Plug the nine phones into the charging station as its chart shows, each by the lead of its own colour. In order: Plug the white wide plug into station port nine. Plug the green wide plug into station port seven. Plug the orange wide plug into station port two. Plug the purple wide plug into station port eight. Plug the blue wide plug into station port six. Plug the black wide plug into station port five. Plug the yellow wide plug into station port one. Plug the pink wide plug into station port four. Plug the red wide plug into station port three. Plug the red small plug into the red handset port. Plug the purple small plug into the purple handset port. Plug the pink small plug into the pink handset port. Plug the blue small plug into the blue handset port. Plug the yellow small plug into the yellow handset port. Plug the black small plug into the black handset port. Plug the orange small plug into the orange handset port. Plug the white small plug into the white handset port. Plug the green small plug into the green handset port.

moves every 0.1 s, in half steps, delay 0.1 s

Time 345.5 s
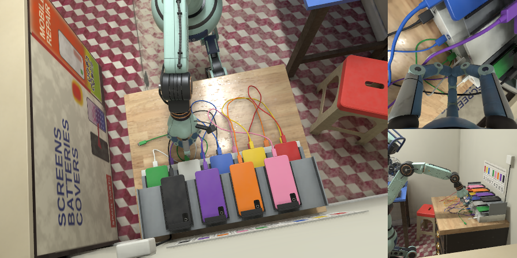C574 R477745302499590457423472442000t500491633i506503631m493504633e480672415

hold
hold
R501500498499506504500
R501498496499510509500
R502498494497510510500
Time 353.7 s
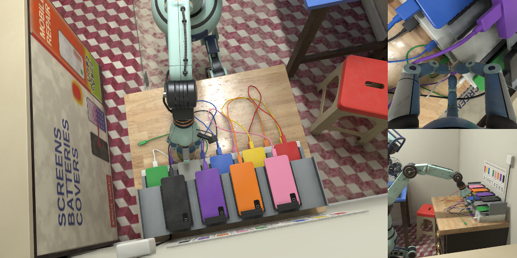C574 R477745297495590456418471450017t500484633i514508633m486508633e480675410

R493454537501520498500
R490462542504530498500
R481470538505536496500
R471480531504536498500
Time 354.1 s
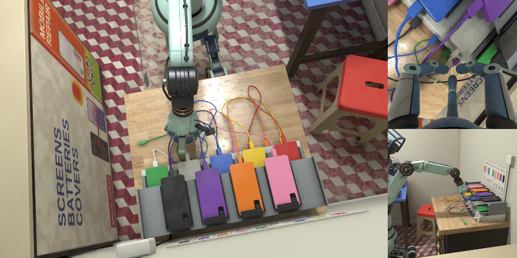C574 R475735305489590459410473465017t500484633i514508633m486508633e481670418

R459490523504536498500
R450498516503536495500
R444504514503536495500
R442506513502534497500
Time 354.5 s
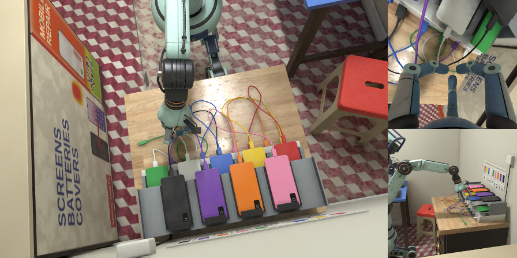C574 R465733310481592465403476491017t500484633i514508633m486508633e479670418

R443510511502534497500
R446514511502536497500
R451518510502536497500
R455524507502536497500
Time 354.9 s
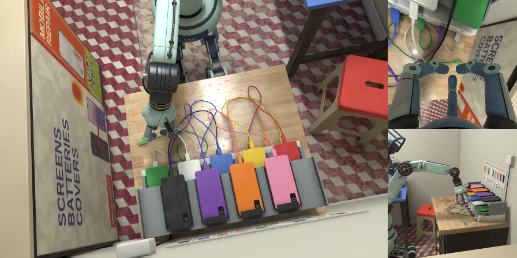C574 R453736313475593473404479517017t500484633i514508633m486508633e477671416

R463532508502536497500
R468540507501534496500
R478548504501534496500
R483554503501536496500
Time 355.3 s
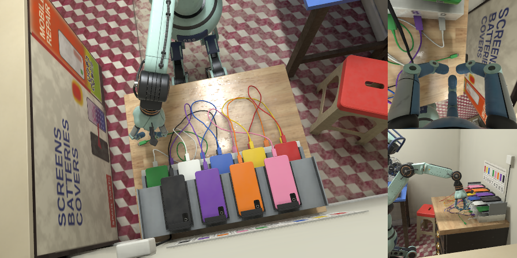C574 R445743315472594481411482542017t500484633i514508633m486508633e475674411

R486554502500534497500
R489548502500528497500
R494530501501518498500
hold
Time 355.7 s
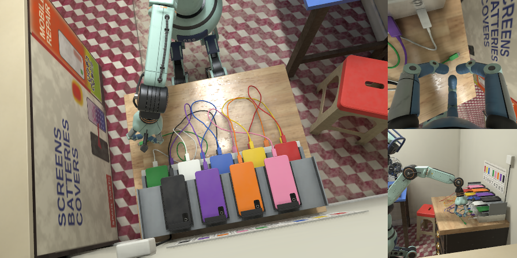C574 R442754315471595488423484562017t500484633i514508633m486508633e474678407

R502500501500500500500
hold
hold
hold
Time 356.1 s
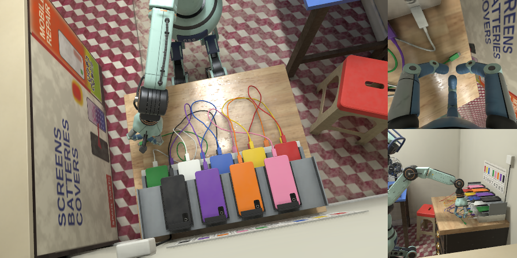C574 R442755316471595488424484562017t500484633i514508633m486508633e474678407

R497518498500502500500
R493534495500504500500
R493540493500504500500
R495536494500504500500
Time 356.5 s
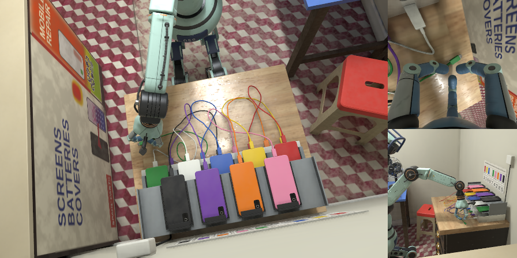C574 R441761315470595489425484564017t500484633i514508633m486508633e473680405

R495530497
R498520499
R500510500
hold
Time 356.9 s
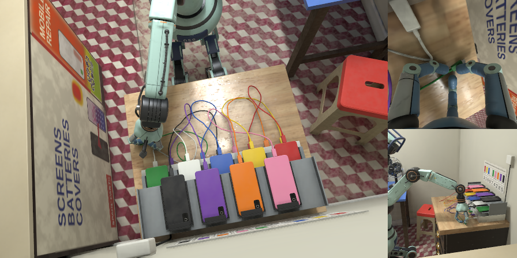C574 R440765314470595489426484565016t500484632i514508633m487508632e473681403

Ri499500500
hold
Rt500505500i495497500m503497500
hold
Rm504497500
Rt500499500i496497500m504498500
Ri496498500m504498500
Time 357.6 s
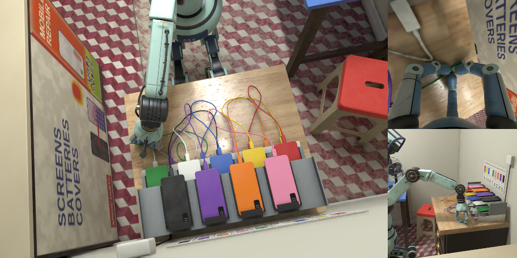C574 R440765314470595489426484565010t500487633i512507632m490506632e473681403

Ri496498500m504498500
Ri496498501m504498500
Rm504497500
Ri497498501m500500499
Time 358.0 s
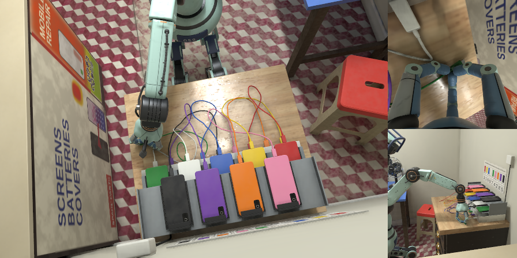C574 R440764314470595489426484565004t500486633i508504632m494503634e473681404

Rt500502499i499500500m502499498
Rt500504497i496498497m505497495
Rt500507496i493496495m509495493
Rt500507496i492496495m510494493
hold
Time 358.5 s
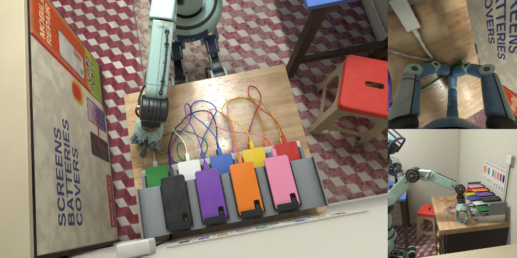C574 R440765314470595489426484565003t500487632i507504630m494504632e473681403

hold
R500496500
R502484501
R504464501i494497496m508495494
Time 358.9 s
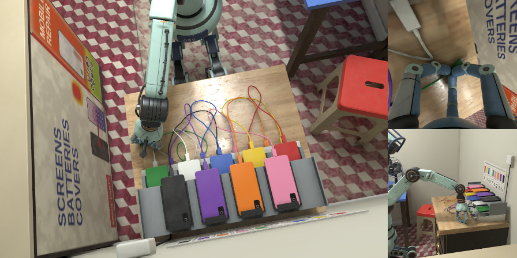C574 R440763314470595489426484565001t500488632i507503631m495503633e473681404

R510450503t500504498i495498497m507496495
R512448504
R509454504
R505472503
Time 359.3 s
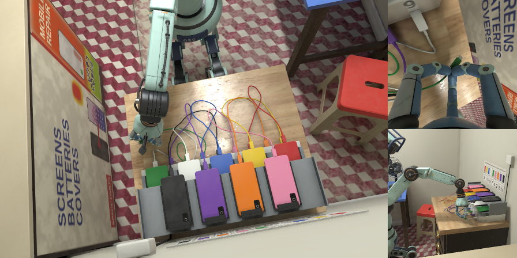C574 R443753315470595489426484565001t500488632i507503631m495503633e474678407

hold
hold
hold
R502490497499488504500
R505480493500474507500
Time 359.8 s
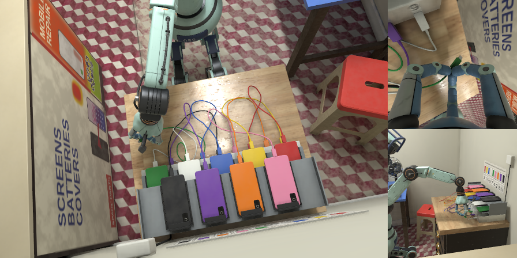C574 R443751315470595489425484564001t500488632i507503631m495503633e474678407

R507476493499466509500
R509478491497464510500
R509478491497464510500
R507480490497466508500
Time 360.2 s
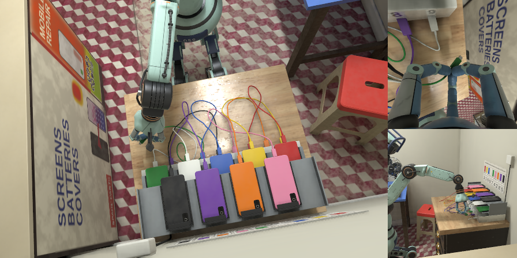C574 R444746313467592480412478543001t500488632i507503631m495503633e476674411

R507484490496466509500
R506490487496464509500
R508494486494464508500
R509496484494464508500
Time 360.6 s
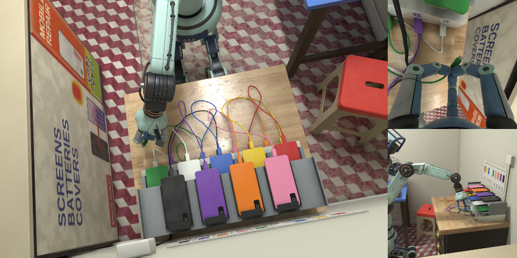C574 R446743310468589469406473519001t500488632i507503631m495503633e476672415

R509500484494464508500
R507502483494464508500
R506504482493466507500
R508506481493466507500
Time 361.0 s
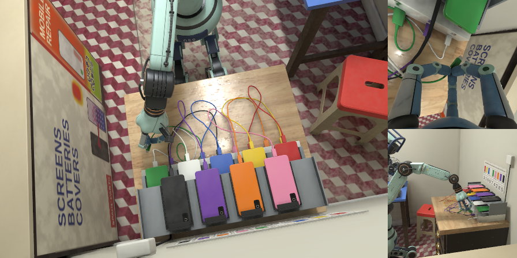C574 R448743306473586457406467494001t500488632i507503631m495503633e476670417

R508506481493464507500
R510506480493466507500
R510504475494474505500
R510504475496482502500
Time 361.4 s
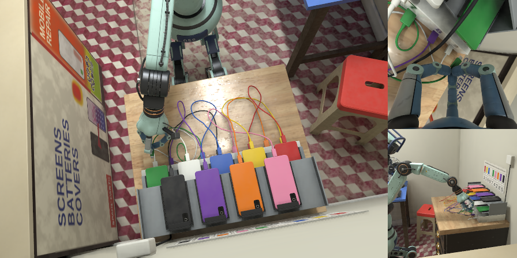C574 R450744301481582447412462472001t500488632i507503631m495503633e476670417

R506502485499492502500
R502500494
hold
hold
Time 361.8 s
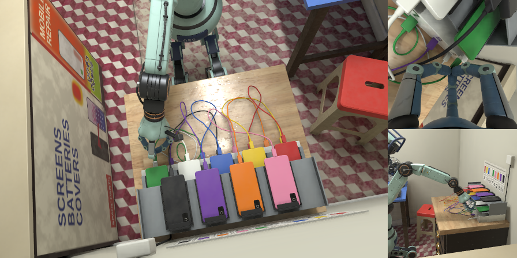C574 R451745298483582445414460468001t500488632i507503631m495503633e475671416

hold
R498500499500496493500
R499498494499492487500
R499498494500490486500
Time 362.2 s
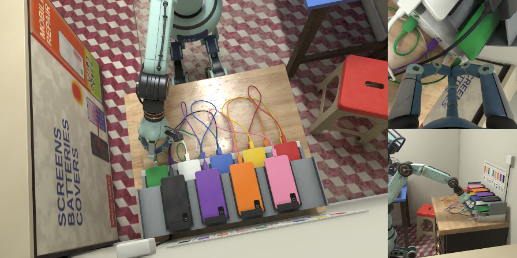C574 R451745298487582445413464466001t500488632i507503631m495503633e474672415

R500498493500490486500
R499498494501494491500
hold
hold
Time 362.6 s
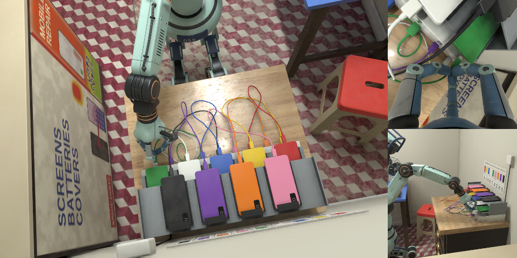C574 R452744297497583445413471461001t500488632i507503631m495503633e473673414

hold
hold
R500504500
R500506497
R501504496
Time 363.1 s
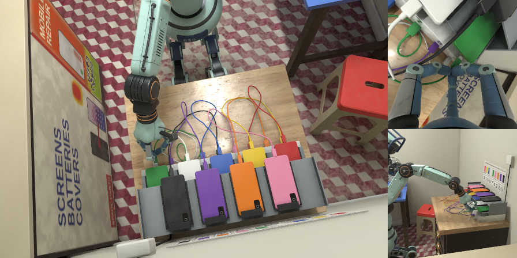C574 R451745296497583445413471461001t500488632i507503631m495503633e473673414

R502500494
R502500494
R501502496
R500500497
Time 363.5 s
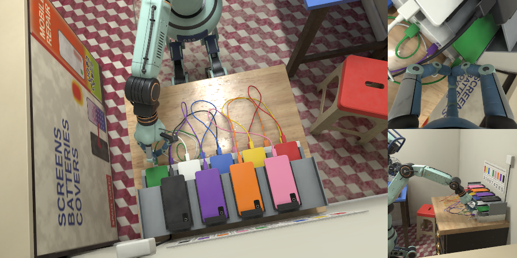C574 R452745295497583445413471461001t500488632i507503631m494503633e473673413

hold
Rt500505497i494497496m509495494
Ri493497496m510495493
Rt500506496i492496495m510494492
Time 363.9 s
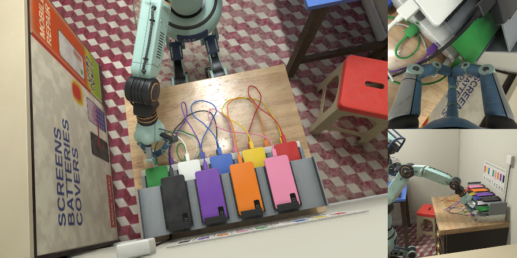C574 R452745295497583445413471461001t500488632i507503631m495503633e473674413

hold
Rt500507496m511494492
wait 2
R499502502
R499502504
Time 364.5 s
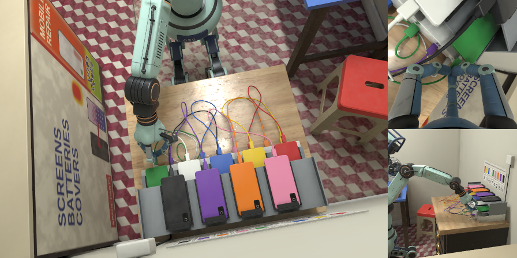C574 R452745295497583445413471461001t500489633i507503632m495503634e473673413

R498502506t500506496m510494492
R498500503t500505497i494498496m509495494
R498500499
R499500494
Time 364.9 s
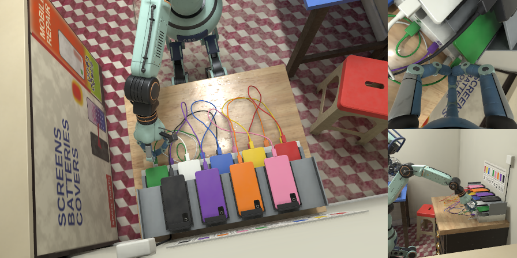C574 R451745296497583445413471461001t500489633i507503632m495503634e473673413

R501500496
R501500496
hold
Rt500506496i493497495m509495493
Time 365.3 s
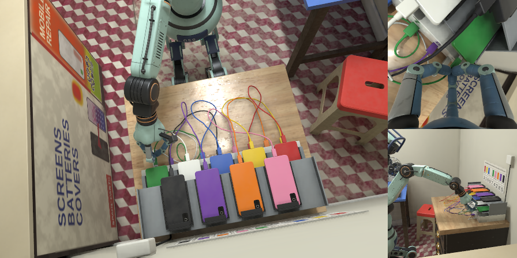C574 R451745295497583445413471461001t500489633i507503632m495503634e472674413

Ri492497495m510494492
Rt500507495i491496494m511494491
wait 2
R501500496i491496493
R501500491
R503502490
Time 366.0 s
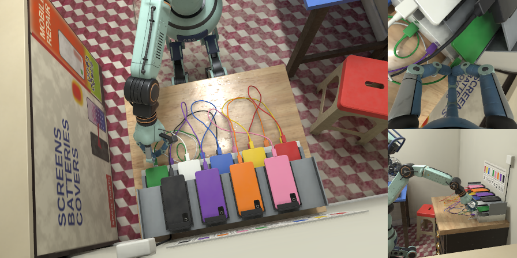C574 R451745295497583445413471461001t500489633i507503632m494503634e472674412

R502502487
R503502485m512494491
R503502485
R503500485t500508495
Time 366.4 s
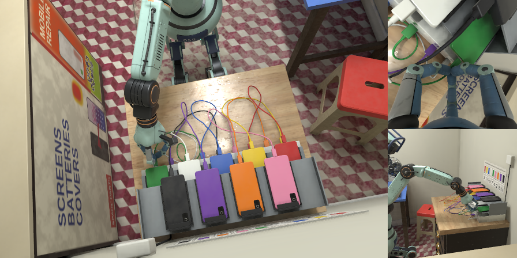C574 R452746294497583445413471461001t500488633i506502632m494502634e472675411

R502500487
R501500491
R501500496
hold
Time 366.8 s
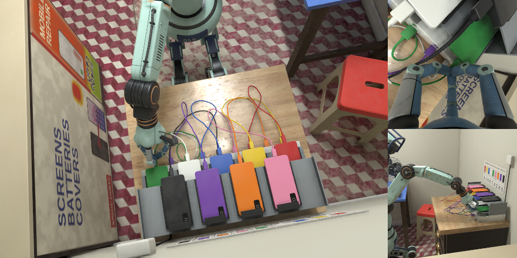C574 R452745293497583445413471461001t500488633i506502632m494502634e472675411

hold
R501500496
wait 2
Rt500507496i493497495m510495492
Rt500502497i499501497m503499495
Rt500497499i505504500m495504498
Rt500496500i507505501m492505499
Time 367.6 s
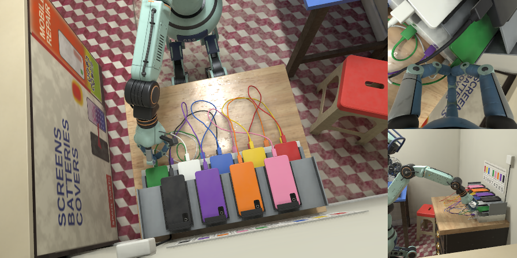C574 R452745293497583445413471461002t500488632i507503631m493503633e472675411

Rt500495501m492505500
Rm495503501
hold
hold
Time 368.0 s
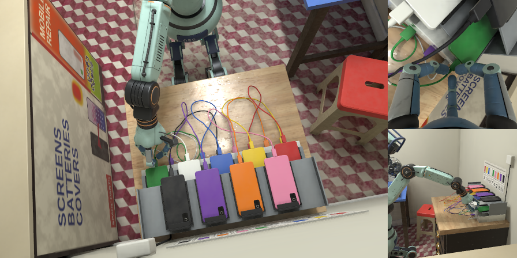C574 R452745293497583445413471461015t500484632i513507632m486508632e472675411

Rt500501500
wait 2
R497482510t500488500i511507500m490506500
R495462524t500482504i520512507m481511507
R493448544t500481506m483510507
R491446560503498500500
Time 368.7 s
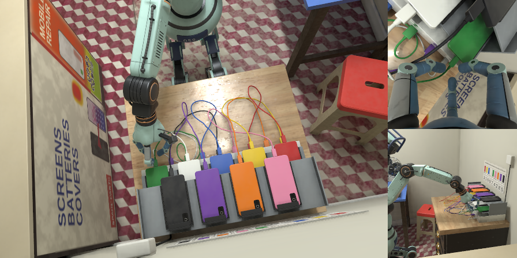C574 R451740297497583445413471461044t500471635i526515636m474515636e473671417

R490446569507494500500
R488448575512492501500
R490450579514490500500t500499501
R490450579517490500500
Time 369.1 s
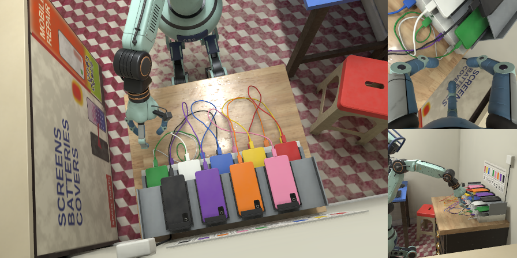C574 R449728312499586449414473456060t500463639i533519639m467519639e475664429

R489452581520490500500
R489452581520488500500
R490452579519488501500
R490452579519488501500
